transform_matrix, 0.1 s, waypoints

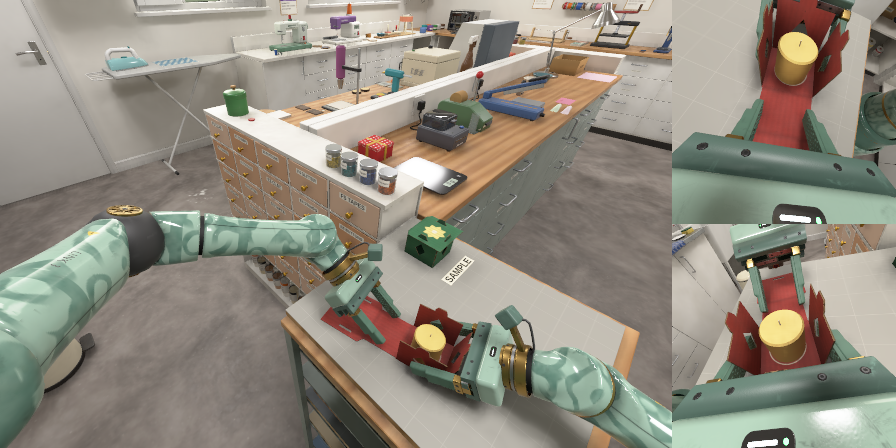R 466 -1 43, 16 89 -43, 99 -17 0, 87. L 483 81 34, -13 -74 -66, -98 18 0, 56. Base. Camera 143 34 537, 72 32 -62, 40 -91 0
right matrix: 0.071 0.985 0.157 0.466 0.429 -0.172 0.887 -0.001 0.901 0.005 -0.435 0.043; gripper: 0.087
left matrix: -0.115 -0.984 -0.134 0.483 -0.648 0.176 -0.741 0.081 0.753 0.001 -0.659 0.034; gripper: 0.056
base: 0.000 0.000 0.000

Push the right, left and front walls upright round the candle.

right matrix: 0.071 0.985 0.159 0.469 0.426 -0.174 0.888 0.009 0.902 0.005 -0.432 0.034
left matrix: -0.120 -0.984 -0.131 0.482 -0.658 0.178 -0.732 0.083 0.743 -0.002 -0.669 0.025
base: 0.000 0.000 -0.001
